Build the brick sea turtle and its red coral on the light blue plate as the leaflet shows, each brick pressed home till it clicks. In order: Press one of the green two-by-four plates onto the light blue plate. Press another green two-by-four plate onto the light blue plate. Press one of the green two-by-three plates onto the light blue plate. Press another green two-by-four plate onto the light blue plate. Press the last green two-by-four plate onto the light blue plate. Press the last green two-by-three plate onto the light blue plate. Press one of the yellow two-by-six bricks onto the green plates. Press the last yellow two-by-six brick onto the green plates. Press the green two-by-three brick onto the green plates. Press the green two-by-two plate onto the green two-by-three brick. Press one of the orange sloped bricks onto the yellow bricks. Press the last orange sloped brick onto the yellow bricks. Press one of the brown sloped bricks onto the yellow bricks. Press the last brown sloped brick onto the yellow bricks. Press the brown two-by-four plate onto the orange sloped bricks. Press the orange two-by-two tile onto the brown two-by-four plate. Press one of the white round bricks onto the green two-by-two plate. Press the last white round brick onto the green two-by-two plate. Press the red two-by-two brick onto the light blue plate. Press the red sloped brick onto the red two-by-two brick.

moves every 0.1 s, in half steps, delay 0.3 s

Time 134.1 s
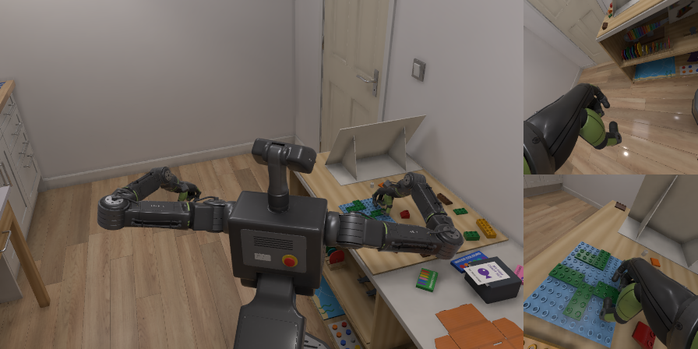C532 R605770608478597492470501595021t517521607i517572608m506544572r490541562l478540556e633735516 L416755611500600501438501422018t517476606i517430608m507456574r490460566l479461559e375695523

R497498501506500483500
Rl500500502
R502500501
hold
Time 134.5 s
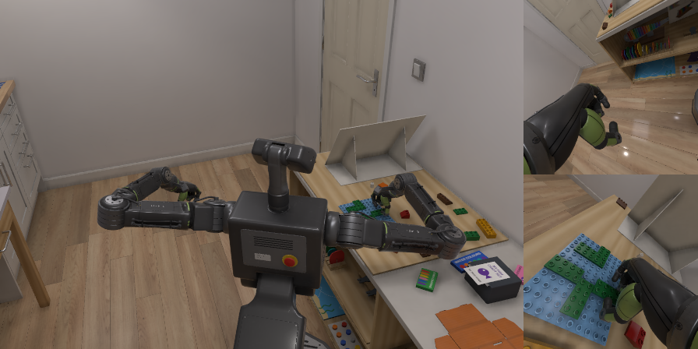C532 R606771608498600499470500595021t517521607i517572608m506544574r490540566l478540558e633733514 L416755611500600501438501422018t517476606i517430608m507456574r490460566l479461559e375695523

Rt500507500i500494500l501499501
Rt500509499i500496499
Rt500509497i501491496m500500498r500500498l500500499
Rt500506500i500495500m500500501r500500499l500500499
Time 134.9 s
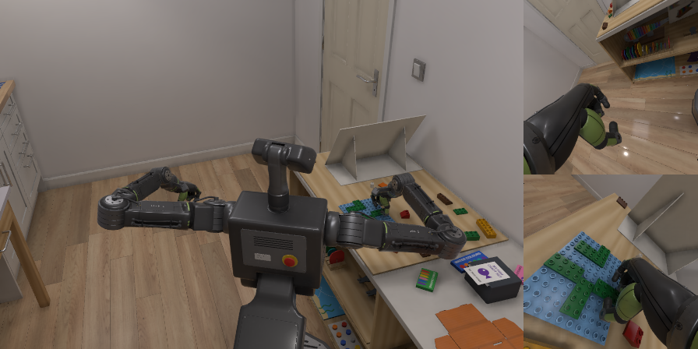C532 R606771608499600500470500595021t517521607i517572608m506544574r490540566l478540559e633733514 L416755611500600501438501422018t517476606i517430608m507456574r490460566l479461559e375695523

Rt500505501i500496501m500500501l500499500
Rt500502501i500497502m500500501r500500501l500500501
Rt500499500i500497500
Rt500500499
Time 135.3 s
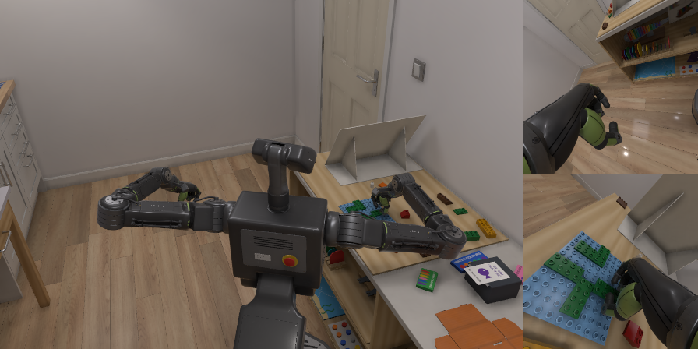C532 R606770608499600500470500595007t517531606i518563607m506543574r490540565l479539559e633733514 L416755611500600501438501422018t517476606i517430608m507456574r490460566l479461559e375695523

R500502500t501503497i501494497m500500499r500500499l500500499
R500510500t501511494i502488493m500500497r500500497l501500497
R502520501t500501500i500498500m500501500r500500499l501500500
R501526503t500497503i499504503m500500501r500500501
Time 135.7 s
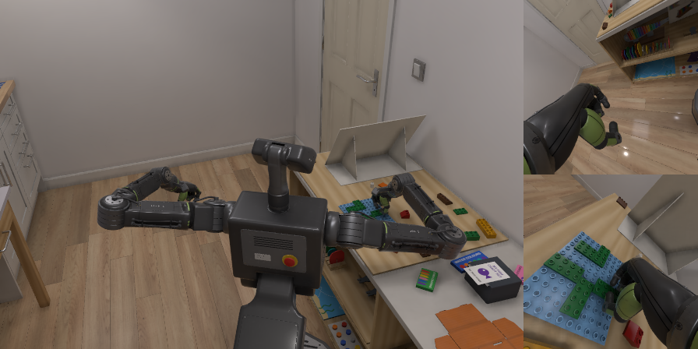C532 R606771608499600500470500595005t517533606i518561608m506543574r490540566l478539560e633733514 L416755611500600501438501422018t517476606i517430608m507456574r490460566l479461559e375695523

R499526502l500500502
R501530498i498508505
R503534499t499494504i498508504
R503536499t499494505i498509505
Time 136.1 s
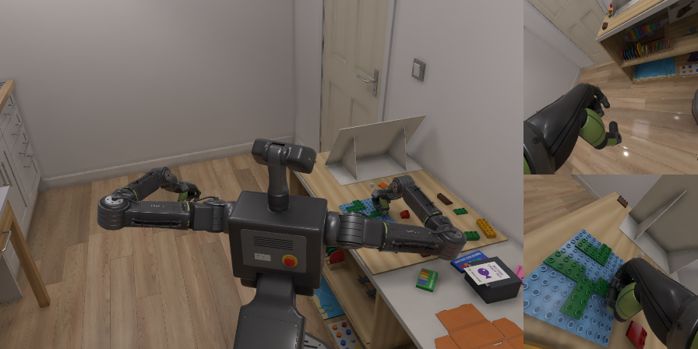C532 R606773609499600501470499596000t518538603i519555605m506544574r490540565l479539559e633734514 L416755610500600502438501422018t517476606i517430608m507456574r490460566l479461559e375695523

R501536498t499493506i498510507
Rt499493507i498510507
Rt500496504i499505504
Rt500499502i499501502m500500499r500500498l500500499
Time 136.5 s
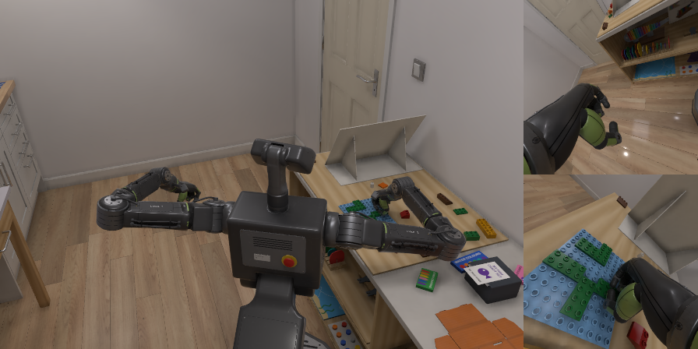C532 R606774609499600502470498596000t518537603i519557604m506543574r490540566l479539560e633734514 L416756610500600502438501422018t517476606i517430608m507456574r490460566l479461559e375695523

Rt501502501i500498501m500500497r500500497l500500497
R501532496t501503501i500497501m500500498r500500498l501500498
R502508494t500499503i499501503
R502480494t499492505i498508505m500500501r500500501l500500501
R503462497t499488504i498513504m500500502r500500502l500500502
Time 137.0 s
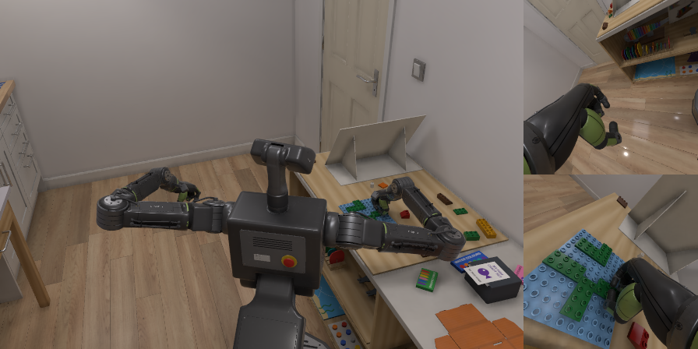C532 R605774609499600502470498596000t518538601i519556603m506543572r490540564l479539558e633734514 L416756610500600502438501422018t517476606i517430608m507456574r490460566l479461559e375695523

R503450499t499489503i498511502
R501432498t500492502m500500502
R506410496t500496500r500500501
R524400485500510500500i500501500
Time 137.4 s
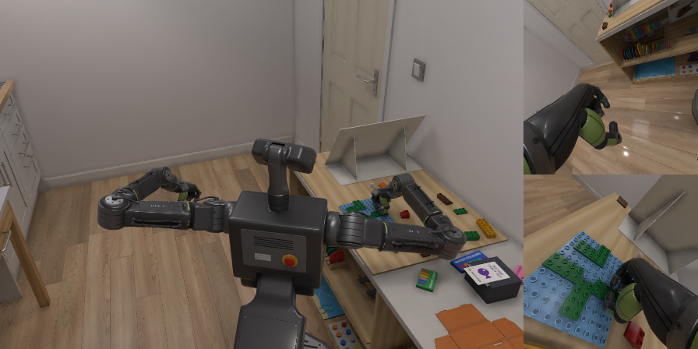C532 R606769609499600500470500595010t517530606i518565607m507543573r490540565l479539559e634733514 L417755611500600501438501422018t517476606i517430608m507456574r490460566l479461559e375695523

R547404468499520502500
R571430448499526502500
R586462435500530500500
R595484427500530500500
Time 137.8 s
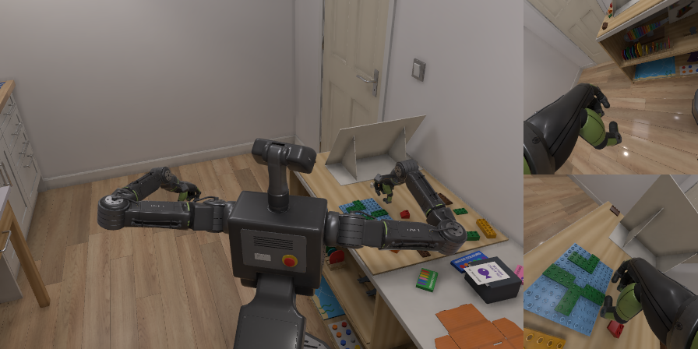C532 R609750606499600500475500597017t517525606i517569608m507543575r490540566l479539559e635727513 L416756611500600501438501422018t517476606i517430608m507456574r490460566l479461559e375695523

R592496430498528499500
R571510446498520499500
R548522466500512500500
R524516485500506500500
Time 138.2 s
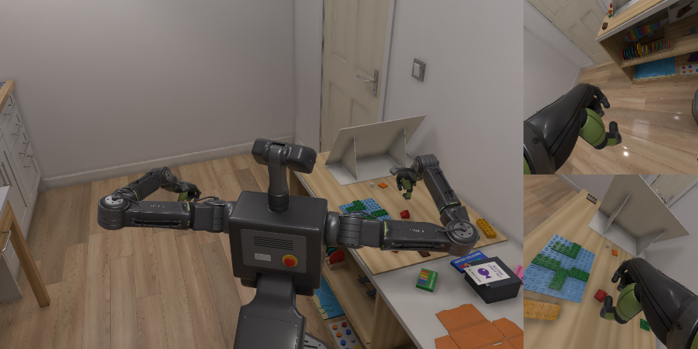C532 R627743592499600500496500600017t517525606i517569608m507543575r490540566l479539560e633711493 L417755610500600501438501422018t517476606i517430608m507456574r490460566l479461559e375695523

R508506496
hold
R499500502
Re501506503
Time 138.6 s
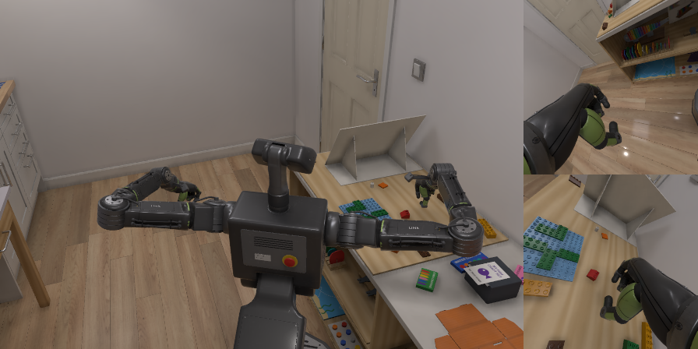C532 R636746585499600500504500600017t517525606i517569608m507543575r490540566l479539560e630705487 L417755610500600501438501422018t517476606i517430608m507456574r490460566l479461559e375695523

R499508502e502516501 L499508502e500508500
R499524502e500528500 L499524502e500524500
R501540503e500538500 L501540503e500538500
R501550503e500544500 L502550501e500544500
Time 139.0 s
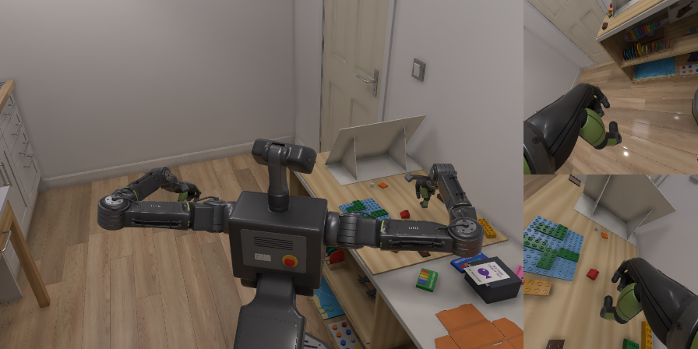C532 R636746585499600500504500600017t517525606i517569608m507543575r490540566l479539560e631707487 L416756610500600502438501422018t517476606i517430608m507456574r490460566l479461559e375696523

R499552502e499542497 L499552502e499544502
R499546502e499540497 L499546502e500542500
R499544502e500542500 L499544502e500544500
R501542503e500542500 L501542503e500542500
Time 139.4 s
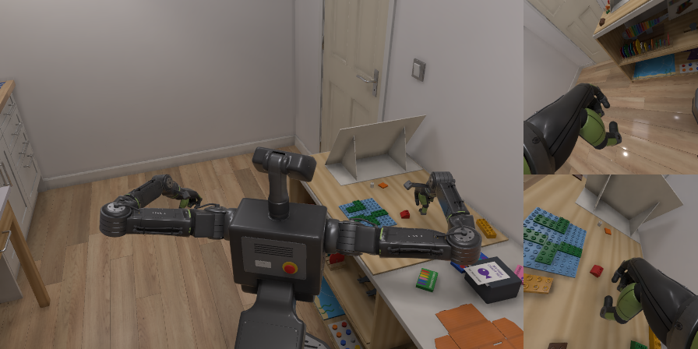C532 R636757585499600500504500600017t517525606i517569608m507543575r490540566l479539560e630715487 L417766610500600501438501422018t517476606i517430608m507456574r490460566l479461559e375704523

R499540502e500542500 L501540503e500542500
R499534502e500544500 L499534502e501542498
R499520502e500536500 L499520502e501534496
Re500516500
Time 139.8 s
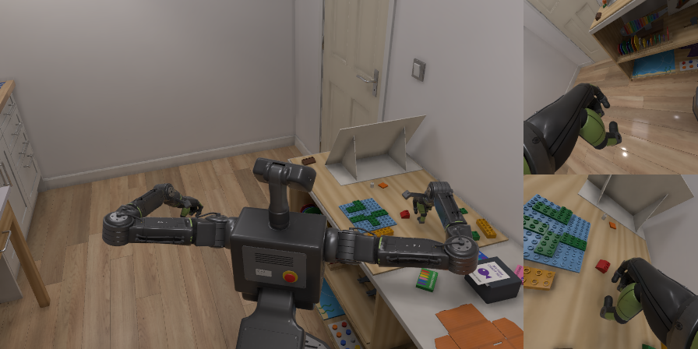C532 R636766585499600500504500600017t517525606i517569608m507543575r490540566l479539560e630724487 L417776611500600501438501422018t517476606i517430608m507456574r490460566l479461559e375714523

R502500501
hold
hold
hold
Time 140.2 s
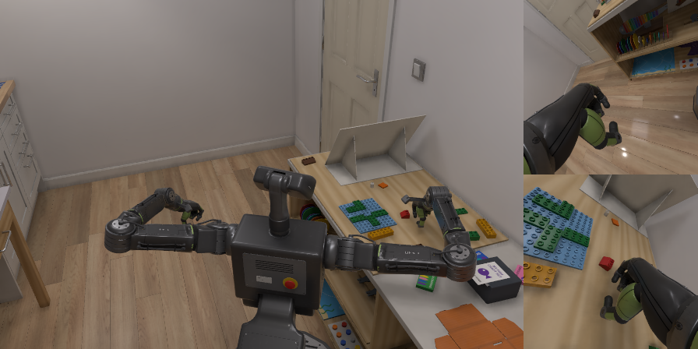C532 R636768585499600500504500600017t517525606i517569608m507543575r490540566l479539560e631729487 L416778611500600502438501422018t517476606i517430608m507456574r490460566l479461559e375718523

R499476502
R499456502
R499466502
R499488502
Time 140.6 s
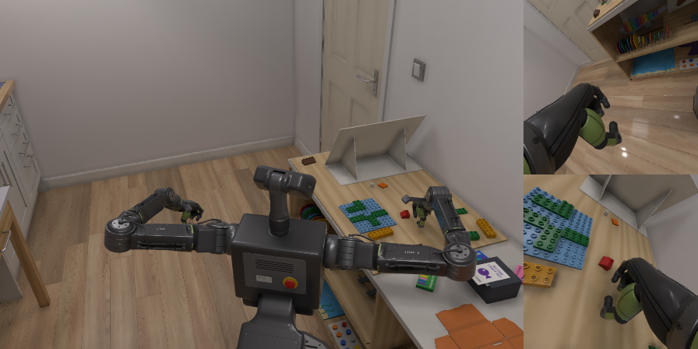C532 R636767585499600500504500600017t517525606i517569608m507543575r490540566l479539560e631729487 L417778611500600502438501422018t517476606i517430608m507456574r490460566l479461559e375718523

hold
hold
B499499500
B492495501
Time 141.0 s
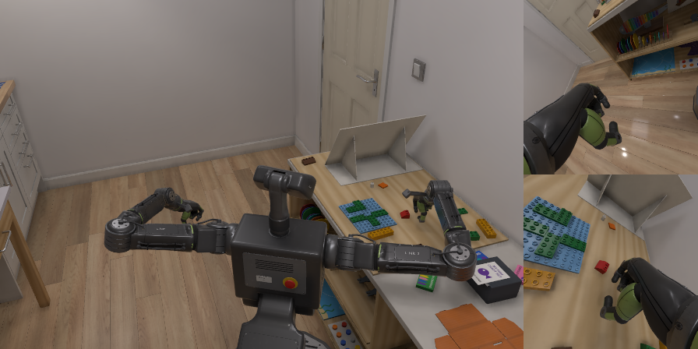C532 R636762585499600500504500600017t517525606i517569608m507543575r490540566l479539560e631730488 L417778611500600501438501422018t517476606i517430608m507456574r490460566l479461559e375718523

B482488502
B475484502
B478486501
B489493501
hold
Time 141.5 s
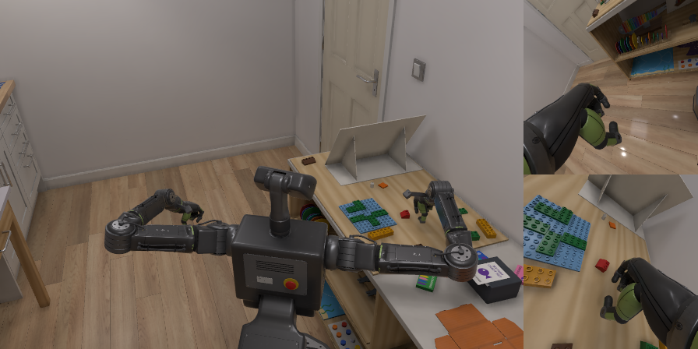C532 R637762581499600500504500600017t517525606i517569608m507543575r490540566l479539560e634730481 L418779606500600501438501422018t517476606i517430608m507456574r490460566l479461559e378718515

hold
hold
hold
hold
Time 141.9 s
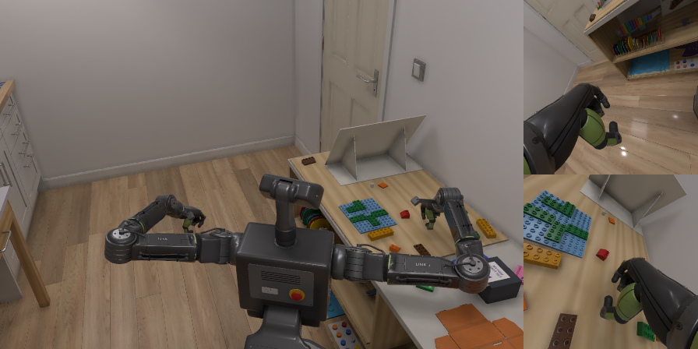C532 R639763575499600500504500600017t517525606i517569608m507543575r490540566l479539560e635730479 L420778600500600502438501421018t517476606i517430608m507456574r490460566l479461559e378718513

hold
hold
hold
B503501506
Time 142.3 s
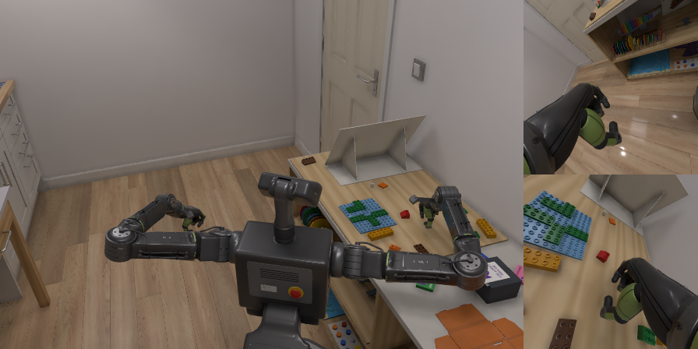C532 R639762575499600500504500600017t517525606i517569608m507543575r490540566l479539560e635730478 L419778600500600502438501421018t517476606i517430608m507456574r490460566l479461559e379718512

B511505520
B521510538
B528514553
B533517561
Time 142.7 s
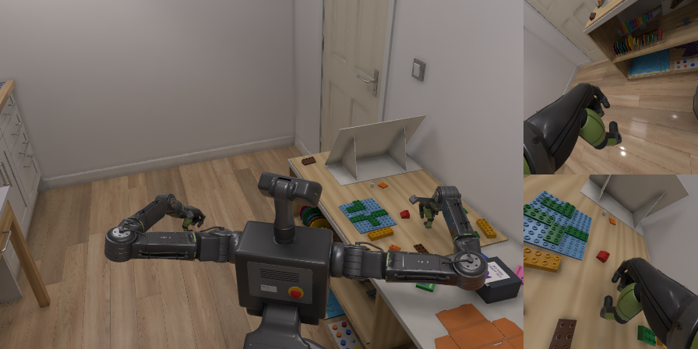C532 R638762578499600500502500600017t517525606i517569608m507543575r490540566l479539560e635730483 L418778599500600502439501421018t517476606i517430608m507456574r490460566l479461559e378718511

B533517561
R499496497 B528514552
B520510538
B510505520
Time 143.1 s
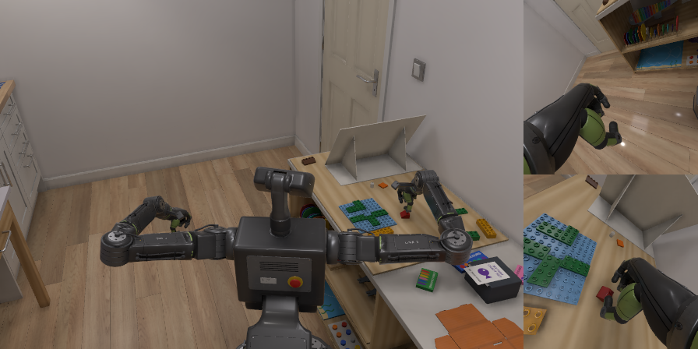C532 R622763612499600500487500599017t517525606i517569608m507543575r490540566l479539560e633730520 L401778599499600501452501412018t517476606i517430608m507456574r490460566l479461559e375718504

hold
hold
hold
L499500502
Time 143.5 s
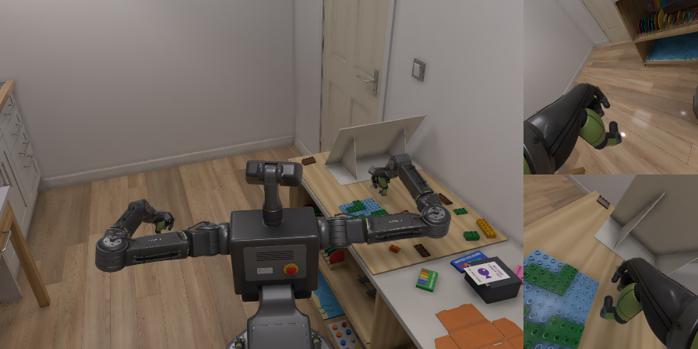C532 R609763631499600499477500597017t517525606i517569608m507543575r490540566l479539560e631729535 L390779597500600501461501408018t517476606i517430608m507456574r490460566l479461559e375718500

hold
hold
hold
hold
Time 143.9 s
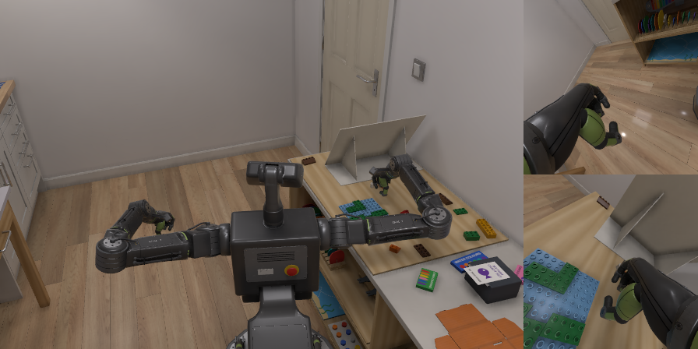C532 R610762630499600500477500597017t517525606i517569608m507543575r490540566l479539560e631730535 L391778596499600501461501408018t517476606i517430608m507456574r490460566l479461559e375718500

B500500493
B500500478
B501500460
B502500446
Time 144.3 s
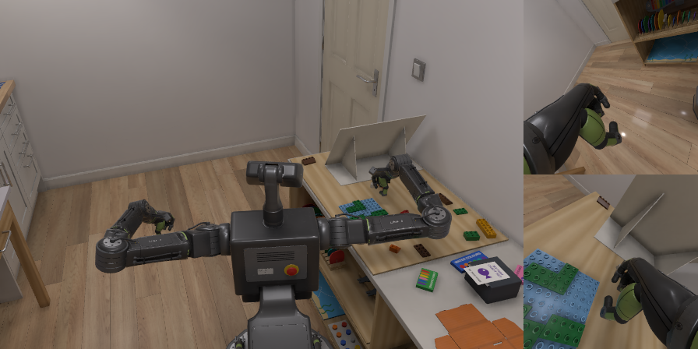C532 R610762629499600500478500598017t517525606i517569608m507543575r490540566l479539560e631729534 L391778596499600501460501408018t517476606i517430608m507456574r490460566l479461559e375718501

B502501439
B501501439
B501500447
B501500462
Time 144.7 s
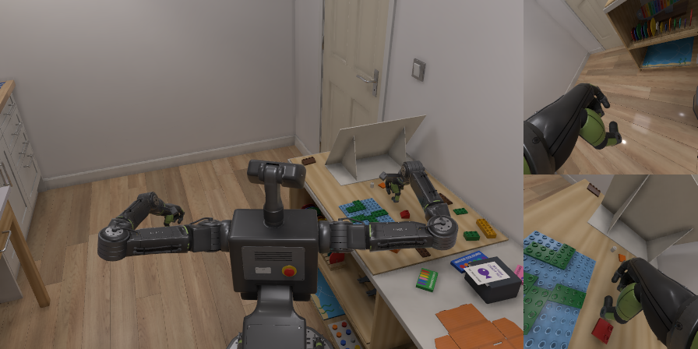C532 R624762612499600500492500600017t517525606i517569608m507543575r490540566l479539560e630730515 L403778612500600501448501415018t517476606i517430608m507456574r490460566l479461559e372718520

B500500481
hold
hold
hold
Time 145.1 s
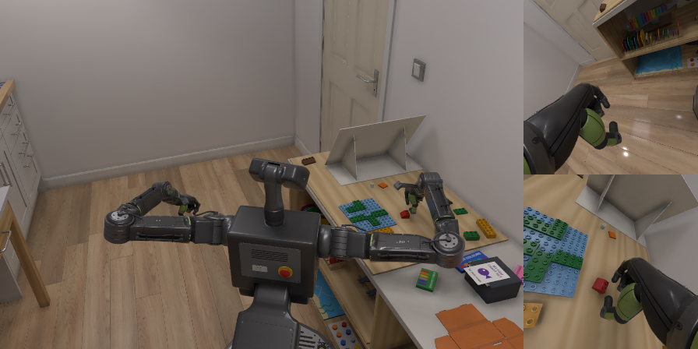C532 R633762597499600500504500600017t517525606i517569608m507543575r490540566l479539560e628729500 L413778623500600501438501422018t517476606i517430608m507456574r490460566l479461559e372718535

hold
R470492494
R437484487
R410480477
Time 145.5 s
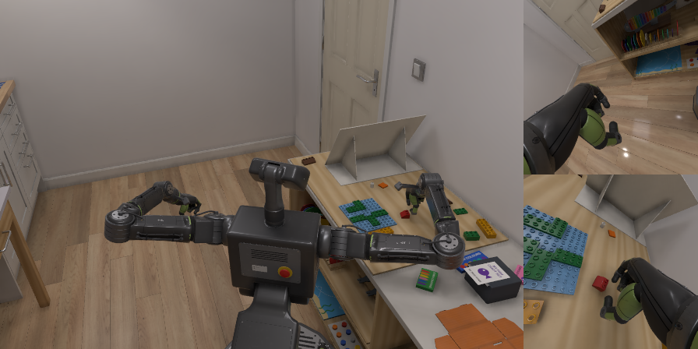C532 R632762597499600500504500600017t517525606i517569608m507543575r490540566l479539560e628729500 L413778622500600501438501422018t517476606i517430608m507456574r490460566l479461559e372718535

R399478474
R407456470
R424430468
R445410468
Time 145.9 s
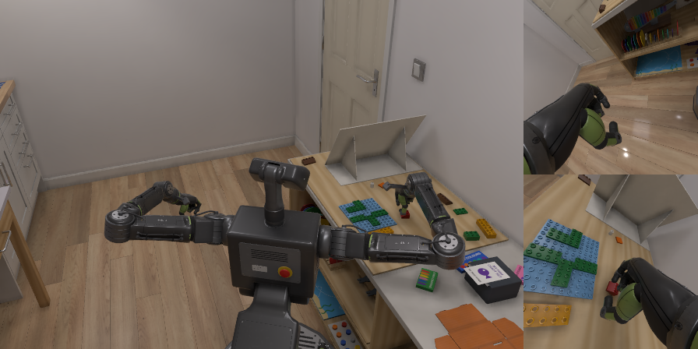C532 R615759592500600500504500600017t517525606i517569608m507543575r490540566l479539560e625725495 L413778622500600502438501422018t517476606i517430608m507456574r490460566l479461559e372718535

R460402469
R473412474499500504500
R480428478e498474506
R483436481e480440478
